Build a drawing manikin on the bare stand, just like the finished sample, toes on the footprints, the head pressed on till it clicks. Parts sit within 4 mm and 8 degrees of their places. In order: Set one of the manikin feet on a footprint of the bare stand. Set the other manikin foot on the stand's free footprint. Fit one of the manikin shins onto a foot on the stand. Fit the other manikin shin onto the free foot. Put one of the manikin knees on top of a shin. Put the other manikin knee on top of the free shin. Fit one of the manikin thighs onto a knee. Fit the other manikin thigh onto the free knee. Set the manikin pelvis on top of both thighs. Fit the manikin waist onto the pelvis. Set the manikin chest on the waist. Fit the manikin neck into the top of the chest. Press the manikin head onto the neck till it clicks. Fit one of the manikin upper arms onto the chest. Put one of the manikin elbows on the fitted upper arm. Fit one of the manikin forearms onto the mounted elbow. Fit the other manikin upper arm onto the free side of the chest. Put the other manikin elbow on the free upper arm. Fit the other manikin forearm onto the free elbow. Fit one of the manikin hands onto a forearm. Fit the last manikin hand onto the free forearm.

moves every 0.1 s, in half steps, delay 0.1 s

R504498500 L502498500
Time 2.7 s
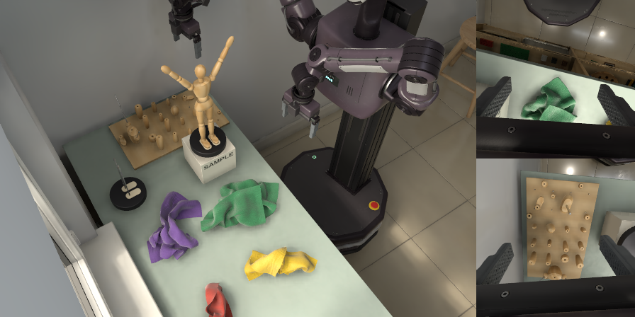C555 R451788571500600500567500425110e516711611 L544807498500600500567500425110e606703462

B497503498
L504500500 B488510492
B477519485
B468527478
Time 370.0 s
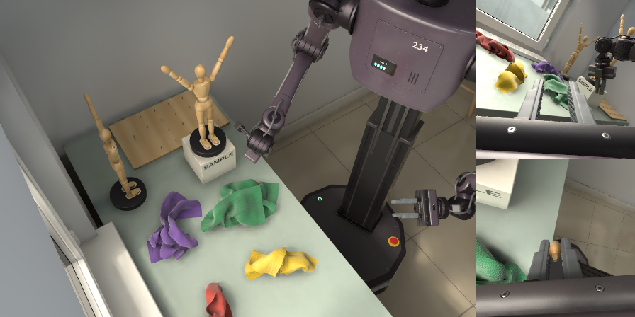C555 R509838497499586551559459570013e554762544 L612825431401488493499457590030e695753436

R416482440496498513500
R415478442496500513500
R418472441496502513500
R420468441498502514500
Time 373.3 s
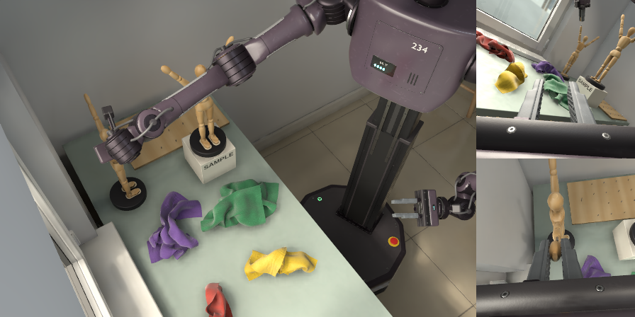C555 R411763447465575556586502551013e494721481 L612825431401488493499457590030e695753436

R500510508
R500510506
R500510506
R500508508
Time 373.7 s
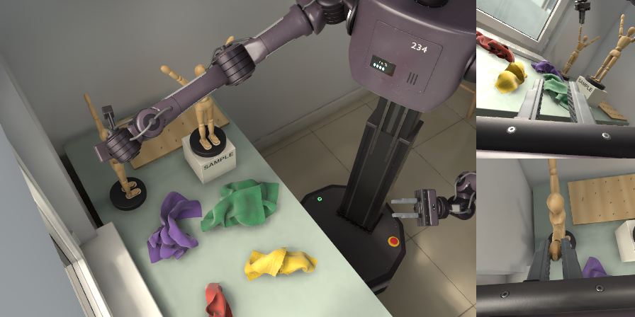C555 R409766449465575556586502551013e494722482 L612825431401488493499457590030e695753436

R500508508
R501508509
R502504507
hold
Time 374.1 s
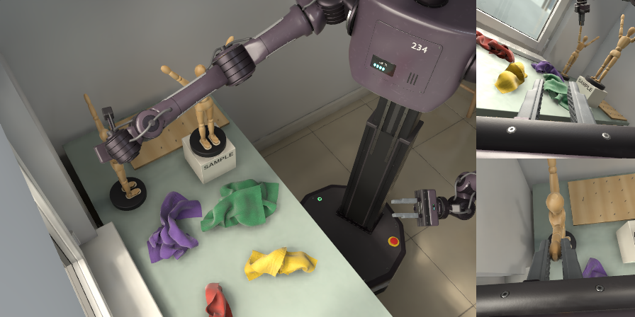C555 R409768450465575556586502551013e494723482 L612825431401488493499457590030e695753436

hold
R504498501
hold
R506498502500498500500
R509500505500492500500
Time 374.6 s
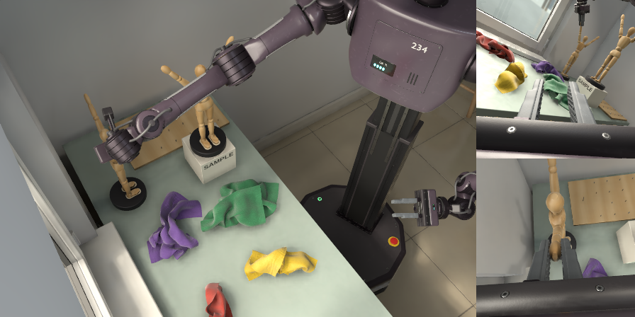C555 R409769450465575556586502552013e494723482 L612825431401488493499457590030e695753436

R512498510500488500500
R510496509500490500500
hold
R504498501500502500500
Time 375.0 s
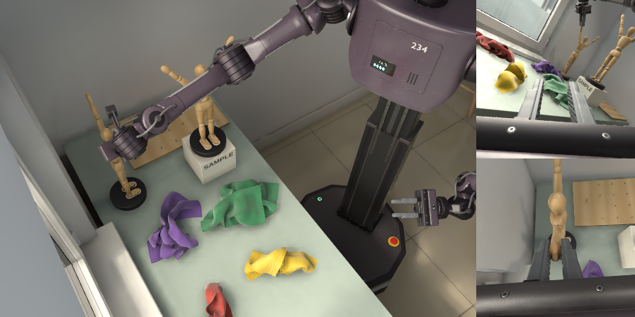C555 R410769452461575553582502558013e494728488 L612825431401488493499457590030e695753436

R503498499
hold
hold
hold
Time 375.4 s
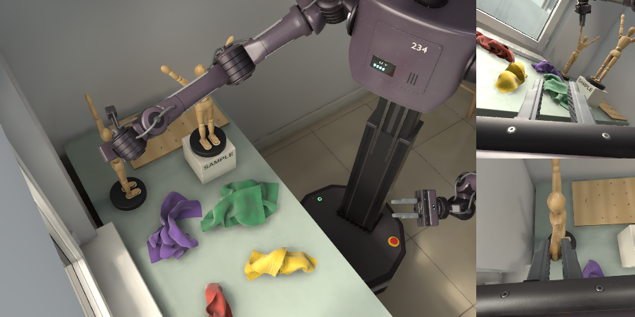C555 R410769451461575554582502557013e494728487 L612825431401488493499457590030e695753436

hold
hold
hold
hold
R506496502
